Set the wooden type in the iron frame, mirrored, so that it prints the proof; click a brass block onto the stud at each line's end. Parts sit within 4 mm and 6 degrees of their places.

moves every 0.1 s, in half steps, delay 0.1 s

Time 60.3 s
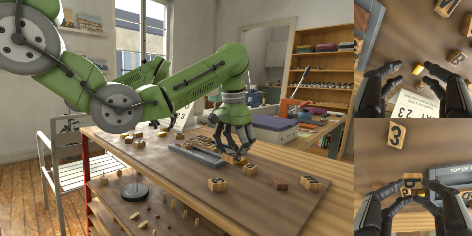C512 R548554389515598509445500584034t518475647i518525647m482507641r482493641e473518351 L489555466504597523401501516044t518529647i518470647m482471647r482529647e419522428

R469500543500550500500 L441500548497430501500
R469498543500552500500 L441500548497430501500
R467496542502552501500 L442500550497430501500
R467498542502552501500 L442500550499430502500
R467500542500552500500 L441498548500430500500
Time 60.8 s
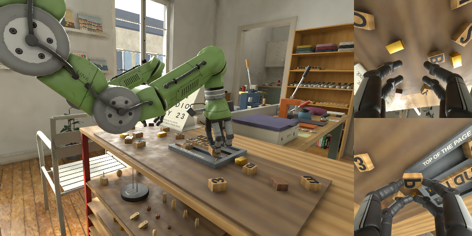C512 R539554401518598502490500600034t518475647i518525647m482507641r482493641e470519356 L473555479490598518413500452044t518529647i518470647m482471647r482529647e416521433

R470498541500552500500 L441500548498430499500
R468498540502550501500 L441500548498430499500
R470498541502550501500 L441498548498430499500
R470500541500552500500 L441498548501432498500
R470500541500552500500 L441500548501432498500
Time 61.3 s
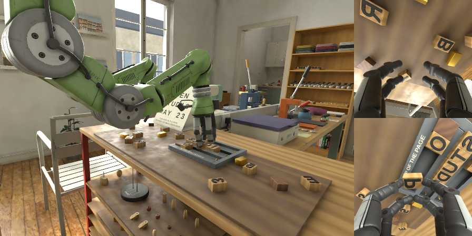C512 R531554412516598493538500592034t518475647i518525647m482507641r482493641e471519363 L457555492482598507462499408044t518529647i518470647m482471647r482529647e413516438

R471502539502548501500 L444504545501434498500
R473504534502544501500e504500515 L449508540501440498500e488480521
R479506526500534500500 L462512531501456498500
R486506516500522500500 L475516517500472500500
R493506506 L488510508502486501500
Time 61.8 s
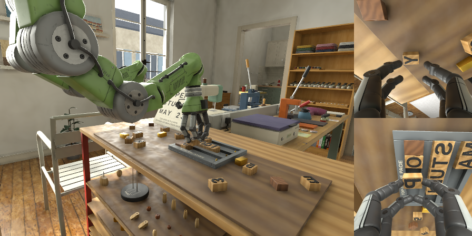C512 R524555421512598487571500570034t518475647i518525647m482507641r482493641e472517370 L444558502483598497513499401044t518529647i518470647m482471647r482529647e409512444

R497502501502502501500
R499498497
L500498496
R499498497500500500500
hold
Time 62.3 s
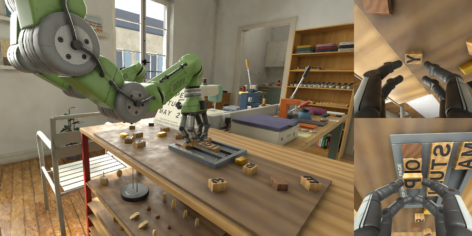C512 R524556422512599488573500569034t518475647i518525647m482507641r482493641e472517371 L443558503483598497517500401044t518529647i518470647m482471647r482529647e409513445

L501500498
L502500496
hold
hold
hold
R499502497 L499504497t500502500i500499500m500498500r500502500
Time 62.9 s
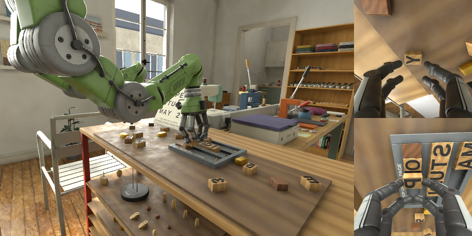C512 R524556422512598487573500569034t518475647i518525647m482507641r482493641e472517371 L443559503483598497517500401044t518529647i518470647m482471647r482529647e409514444

R502508496 L498512499
R501512498 L498514499
R500514500 L498514499
R499514497 L499512497
R499514497 L499508497
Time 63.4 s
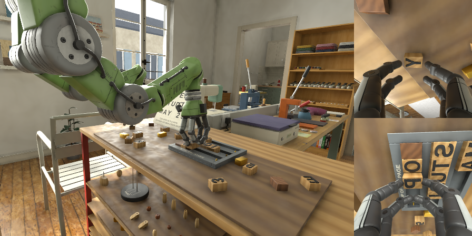C512 R524559422512598487573500568034t518475647i518525647m482507641r482493641e472519371 L443562503483598497517500401046t518531647i518469647m482469647r482531647e409516444

R498514499 L499506497
R498512499 L499504497
R496506500
R495500502 L498500499
R495498502
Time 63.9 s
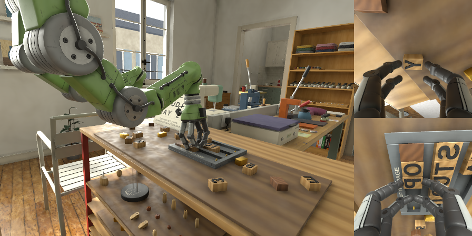C512 R524562422512598487573500568034t518475647i518525647m482507641r482493641e472520370 L443564503483598497517500401046t518531647i518469647m482469647r482531647e408517444

hold
hold
R498500499t500509497i500488497 L499500497t500494500i500506500m500505500r500495500
Rt500499500i500499500m500499500r500501500 Lt500488500i500512500m500511500r500489500
Ri500501500m500501500r500499500 Lt500487500i500513500m500512500r500488500
Rt500499500i500502500m500502500r500498500 Lt500498499i500503499m500505500r500495500
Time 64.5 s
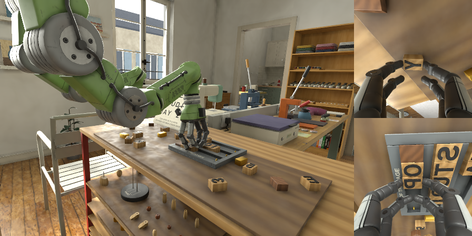C512 R524562422512598487573500568037t518473647i518526647m482507642r482493642e471520370 L443564503483598497517500401036t518525648i518473648m482476647r482524647e408517444

R498498499t500499500i500502500m500503500r500497500 Lt500494497i500510496m500504498r500496498
R498494499t500498500i500502500m500503500r500497500 Lt500488495i500518493m500510495r500490495
R498478499t500495500i500505500m500514503r500486503 Lt500484495i500523492m500514494r500486494
R502462496t500497500i500503500m500516504r500484504 L500496500
R509468491500496500500t500500499i500501500m500515504r500485504 L499478497t501483495i500523492m500507498r500493498
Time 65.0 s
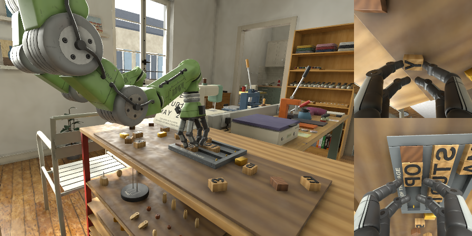C512 R523559423512599488573500569045t518469647i518530647m482516643r482484643e471519371 L443564503483598497517500401035t518525647i518475647m482490642r482510642e408517444

R516482483499494502500m500509502r500491502 L503460495500504500500
R532492473501490503500t500501500i500499500m500505501r500495501 L520452485500522500500m500502500
R546494462504484502500 L536454475500544500500
R554496454504480502500 L552470464500560500500
R557498452503480503500 L559488459500568500500
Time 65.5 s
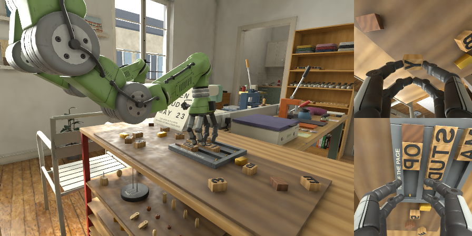C512 R532555416511599490565500576044t518470647i518530647m482528646r482472646e474518369 L449554500483598501494500400034t519525647i518474647m482493641r482507641e410512443

R559500452503480503500 L561498458498572499500
R559500452503480503500 L560498460498572499500
R557500453501480503500 L560498461500572500500
R557498453501480503500e516498494 L560500461500572500500e514496484
R557498453503480503500 L560500460498572499500e514494484
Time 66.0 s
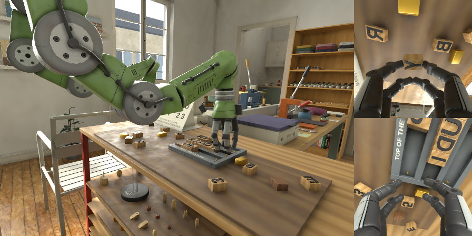C512 R548555404509599494550501587044t518470647i518530647m482529646r482471646e482517365 L466554489486598512432499426034t519525647i518474647m482493641r482507641e414512438

R557498452503480503500 L559498459499572497500
R557500453501482503500 L558496461501572498500
R558500454501482503500 L558498461500572500500
R558498454501480503500 L560500461498572499500
R557496453501480503500 L559500463499572497500t499483494i501523492
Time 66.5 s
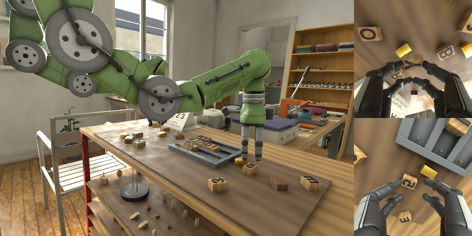C512 R565556391506600497533501594044t518470647i518530647m482529646r482471646e492513362 L483554479496598517401499486034t519525647i518474647m482493641r482507641e418511434

R557498453501480503500 L557498462501572498500i501523492
R557498453501480503500 L558498461500572500500i501523492
R557500453501480503500 L559498463498572499500i501523492
R556500455501480503500 L557498462498572499500i502523492
R552504458501482503500 L557498462499572497500i501523492
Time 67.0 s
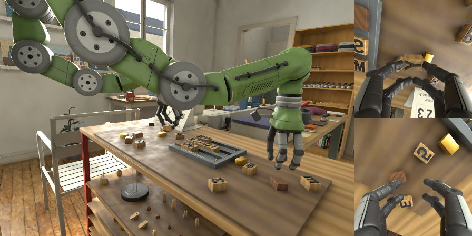C512 R581556379502600499514500599044t518470647i518530647m482529646r482471646e505506358 L500554469508599515415499552034t518524647i518474647m482493641r482507641e424509433

R546508462501484503500 L558498465499572497500i501523492
R535512472502488501500 L558498465499572497500i501523492
R521510483500492500500e515488496 L559498463501572498500i501523492e539474502
R506506492 L557498462500574500500i501523492
L556496464498574499500i501523492
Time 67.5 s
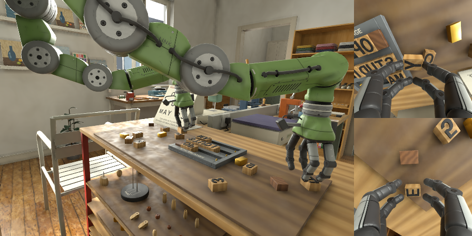C512 R591559371500600500502500600044t518470647i518530647m482529646r482471646e515498355 L518554458515599506468499595034t518524647i518474647m482493641r482507641e433505433

L558496465499572497500i501523492
L559498463499572497500i501523492
L559498463499572497500i501523492
L558498465501572498500i501523492
L555500466500568500500i501523492
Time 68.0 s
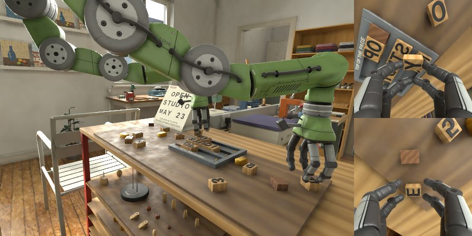C512 R591559371500600500502500600044t518470647i518530647m482529646r482471646e515498355 L535554448516599494535500594034t518524647i518474647m482493641r482507641e447496434

L549502470500562500500i501523492
L537506477499548497500i501523492
L523508484499532497500i501523492
L508506493501514498500i501523492
L498500499501504498500i501523492
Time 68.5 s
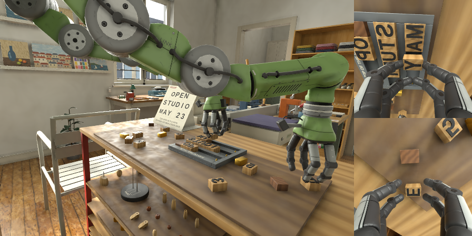C512 R591559371500600500502500600044t518470647i518530647m482529646r482471646e515499355 L546556441512599487573500569034t518524647i518474647m482493641r482507641e463482434

Li501523492
L495498502i501523492
Li501523492
Li501523492
Li501523492
Li501523492
L493496501i501523492
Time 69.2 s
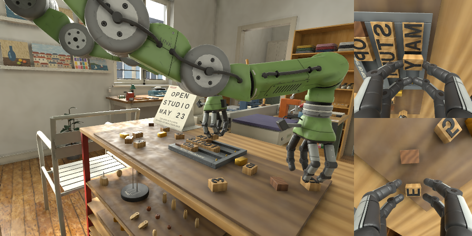C512 R591559371500600500502500600044t518470647i518530647m482529646r482471646e515499355 L546556442512598488573500568034t518524647i518474647m482493641r482507641e463482434

L490496502i501523492
Li501523492
Li501523492
Li501523492
Li501523492
R497500501t500499500i500501500m500502501r500498501
R498504499 L496502500500498500500
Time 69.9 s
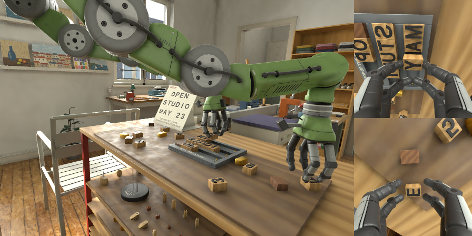C512 R591559371500600500502500600044t518470647i518530647m482529646r482471646e515499355 L546556442512598488573500568034t518524647i518474647m482493641r482507641e463482434

R496510498m500502500r500498500 L496508500
R496514498 L496512500
R496512500 L496514500
R496508500 L496514500
R496506500 L494512499
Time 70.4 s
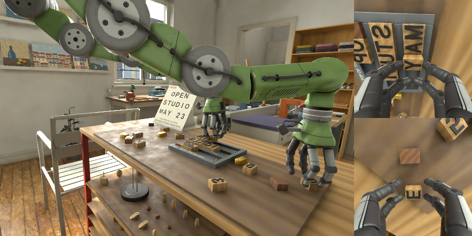C512 R592563371500600500502500600046t518469647i518531647m482531647r482469647e515499355 L546559442512599488573500569034t518524647i518474647m482493641r482507641e463483434

R496506500 L493510501
R497504501 L493508501
L492504503
L491500505
hold
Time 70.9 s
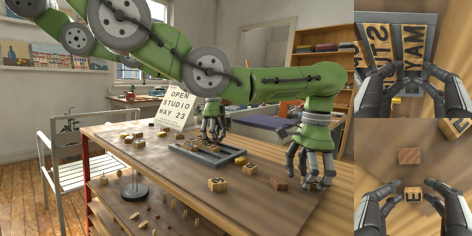C512 R592565371500600500502500600046t518469647i518531647m482531647r482469647e515499355 L545562442512599488573500569034t518524647i518474647m482493641r482507641e463484434

hold
R494498499t500501500i500498500m500499500r500501500 Lt501485495i501521493
Rt500507500i500493500m500493500r500507500 L493500501t500493498i500510498m500501500r500499500
R494498499t500512500i500488500m500488500r500512500 Lt500501500i500500501m500499500r500501500
Rt500512500i500488500m500488500r500512500 Li500499500
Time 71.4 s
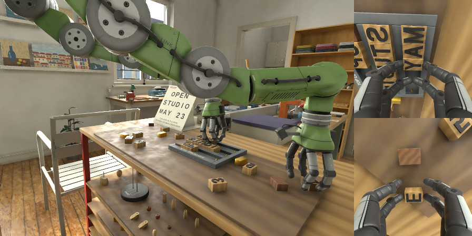C512 R591565371500600500502500600041t518471647i518528647m482529647r482471647e515499355 L545562443512598488573500569035t518525647i518474647m482493641r482507641e463484435

Rt500500499i500498499m500498499r500502499 L493498501t500501500i500498500m500498500r500502500
Rt500500498i500496497m500491496r500509496 L493494501t500501499i500498499m500497500r500503500
Rt500505497i500490495m500484494r500516494 L496476500t500503500i500496500m500496501r500504501e496504500
R496494500t500510496i500486494m500480493r500520493 L496460500t500505500i500495500m500485503r500514503
R496478500 L486466498t500503500i500497500m500484504r500516504
